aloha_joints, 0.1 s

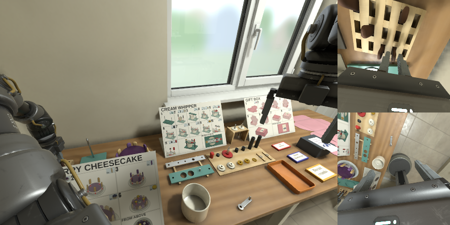R joints 151 -13 -144 73 -28 74 -170, 527 1 1168, 0 0 -100, 0 -100 0, 110. L joints 6 116 -76 85 -21 30 -138, 131 796 811, 0 0 -100, 68 73 0, 22. Torso joints 633. Base. Camera 120 59 1357, 67 57 -47, 64 -77 0
[0.106, 2.024, -1.334, 1.485, -0.371, 0.530, -2.407, 0.20, 2.627, -0.229, -2.512, 1.270, -0.496, 1.294, -2.968, 1.00, 0.633, 0.000, 0.000, 0.000]

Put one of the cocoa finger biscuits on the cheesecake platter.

[0.105, 2.024, -1.334, 1.484, -0.371, 0.531, -2.407, 0.09, 2.627, -0.229, -2.512, 1.271, -0.496, 1.294, -2.968, 1.00, 0.633, 0.000, 0.000, 0.000]
